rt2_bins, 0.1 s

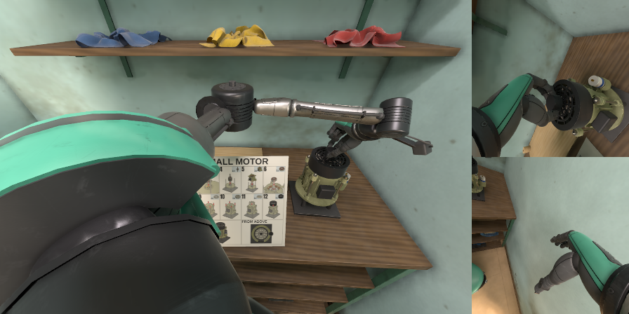R 259 -376 481, 0 0 -100, 99 14 0, 96, tips 15 -12 123, 21 106 124, 4 106 125, -13 107 122, -28 104 102. L 551 270 249, -15 35 -92, -86 -51 -6, 28, tips 12 -24 124, 25 -68 126, 6 -67 124, -11 -43 56, -22 -42 50. Base. Head 57 39. Camera 50 72 585, 42 65 -63, 84 -55 -1

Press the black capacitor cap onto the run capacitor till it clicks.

0 128 128 128 128 128 128 0 128 128 128 128 128 128 128 128 128 128 128 128 128 128 128 128 128 128 128 128 128 222 128 128 128 128 128 128 128 128 128 128 128 128 128 128 128 128 128 128 128 128
